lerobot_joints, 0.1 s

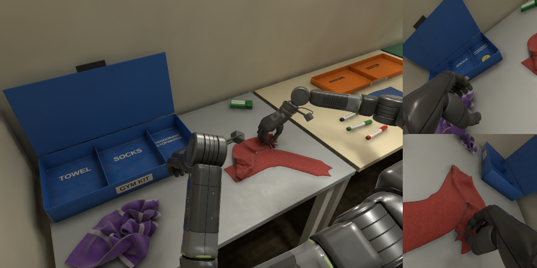R joints 81 23 -76 68 95 -60 -41, 596 -33 14, 0 0 -100, 22 98 0, 1, tips 17 45 119, 21 60 124, 4 62 123, -12 63 122, -28 65 109. L joints 30 70 9 123 66 -95 31, 435 403 192, 0 0 -100, -100 -9 0, 51, tips 15 -14 124, 21 -80 125, 4 -80 126, -12 -81 121, -28 -83 109. Torso joints 187. Base. Camera -42 607 777, 69 -35 -64, -47 -88 -3
{"right_j1.pos": 80.9, "right_j2.pos": 22.6, "right_j3.pos": -76.0, "right_j4.pos": 67.6, "right_j5.pos": 95.0, "right_j6.pos": -59.8, "right_j7.pos": -40.7, "right_grip.pos": 1, "right_thumb_x.pos": 17.3, "right_thumb_y.pos": 45.0, "right_thumb_z.pos": 118.6, "right_index_x.pos": 20.8, "right_index_y.pos": 60.1, "right_index_z.pos": 123.6, "right_middle_x.pos": 4.2, "right_middle_y.pos": 61.7, "right_middle_z.pos": 122.8, "right_ring_x.pos": -12.4, "right_ring_y.pos": 63.2, "right_ring_z.pos": 121.8, "right_little_x.pos": -27.9, "right_little_y.pos": 65.2, "right_little_z.pos": 108.9, "left_j1.pos": 29.7, "left_j2.pos": 69.8, "left_j3.pos": 8.7, "left_j4.pos": 122.6, "left_j5.pos": 66.4, "left_j6.pos": -94.6, "left_j7.pos": 31.5, "left_grip.pos": 54, "left_thumb_x.pos": 15.0, "left_thumb_y.pos": -13.7, "left_thumb_z.pos": 124.2, "left_index_x.pos": 20.9, "left_index_y.pos": -80.2, "left_index_z.pos": 125.5, "left_middle_x.pos": 3.9, "left_middle_y.pos": -80.1, "left_middle_z.pos": 125.6, "left_ring_x.pos": -12.3, "left_ring_y.pos": -80.8, "left_ring_z.pos": 121.3, "left_little_x.pos": -27.7, "left_little_y.pos": -83.0, "left_little_z.pos": 109.0, "t1.pos": 187.0, "forward.pos": 0.0, "left.pos": 0.0, "turn_left.pos": 0.0}

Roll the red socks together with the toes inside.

{"right_j1.pos": 80.9, "right_j2.pos": 22.2, "right_j3.pos": -76.0, "right_j4.pos": 67.1, "right_j5.pos": 94.9, "right_j6.pos": -59.7, "right_j7.pos": -40.8, "right_grip.pos": 0, "right_thumb_x.pos": 17.3, "right_thumb_y.pos": 55.0, "right_thumb_z.pos": 114.6, "right_index_x.pos": 19.8, "right_index_y.pos": 49.2, "right_index_z.pos": 120.6, "right_middle_x.pos": 4.3, "right_middle_y.pos": 57.6, "right_middle_z.pos": 122.8, "right_ring_x.pos": -12.4, "right_ring_y.pos": 60.0, "right_ring_z.pos": 121.8, "right_little_x.pos": -27.9, "right_little_y.pos": 62.0, "right_little_z.pos": 108.9, "left_j1.pos": 29.8, "left_j2.pos": 69.8, "left_j3.pos": 8.6, "left_j4.pos": 122.5, "left_j5.pos": 66.4, "left_j6.pos": -94.6, "left_j7.pos": 31.5, "left_grip.pos": 54, "left_thumb_x.pos": 15.1, "left_thumb_y.pos": -13.5, "left_thumb_z.pos": 124.2, "left_index_x.pos": 20.9, "left_index_y.pos": -80.4, "left_index_z.pos": 125.5, "left_middle_x.pos": 4.0, "left_middle_y.pos": -80.2, "left_middle_z.pos": 125.6, "left_ring_x.pos": -12.3, "left_ring_y.pos": -81.0, "left_ring_z.pos": 121.3, "left_little_x.pos": -27.7, "left_little_y.pos": -83.1, "left_little_z.pos": 109.0, "t1.pos": 186.9, "forward.pos": 0.0, "left.pos": 0.0, "turn_left.pos": 0.0}
